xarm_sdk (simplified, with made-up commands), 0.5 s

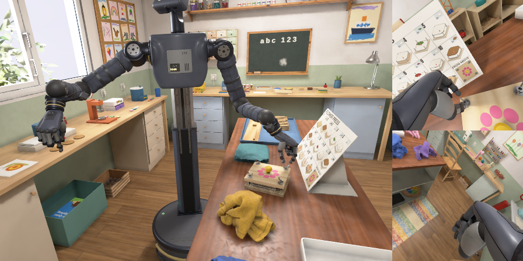R 578 -445 294, 0 -1 -100, 100 0 0, 0, tips 21 44 80, 17 48 125, 6 43 74, -10 40 66, -22 39 60. L 424 463 99, 12 -4 -99, -31 -95 0, 6, tips 15 -31 124, 16 -62 125, 6 -43 74, -10 -40 66, -21 -39 60. Base. Camera 1413 5 629, -94 4 -34, 6 100 -5
right.set_servo_cartesian([577.6, -445.1, 294.0, -180.0, 0.3, 90.0])
right.set_gripper_position(0)
right.move_thumb(20.8, 44.2, 80.5)
right.move_index(17.2, 48.0, 124.6)
right.move_middle(6.2, 43.4, 74.4)
right.move_ring(-10.2, 40.2, 66.3)
right.move_little(-21.9, 39.0, 59.8)
left.set_servo_cartesian([423.9, 463.5, 98.5, 179.9, -7.2, -18.1])
left.set_gripper_position(58)
left.move_thumb(15.1, -31.3, 124.5)
left.move_index(15.7, -62.2, 125.5)
left.move_middle(6.4, -43.4, 74.3)
left.move_ring(-9.8, -40.5, 66.2)
left.move_little(-21.2, -39.2, 59.7)
base.move(0.0, 0.0, 0.0)

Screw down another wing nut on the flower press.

right.set_servo_cartesian([577.9, -445.6, 294.0, -180.0, 0.3, 90.0])
right.move_thumb(20.7, 44.1, 80.4)
right.move_index(16.9, 47.8, 124.7)
right.move_middle(6.1, 43.8, 74.0)
right.move_ring(-10.4, 39.6, 67.0)
right.move_little(-21.8, 39.0, 59.7)
left.set_servo_cartesian([424.1, 459.7, 97.0, 179.8, -10.4, 44.2])
left.set_gripper_position(61)
left.move_thumb(15.4, -31.2, 124.6)
left.move_index(15.0, -63.2, 125.3)
left.move_ring(-9.8, -40.5, 66.3)
left.move_little(-20.9, -39.2, 59.8)
base.move(0.0, 0.1, 0.0)
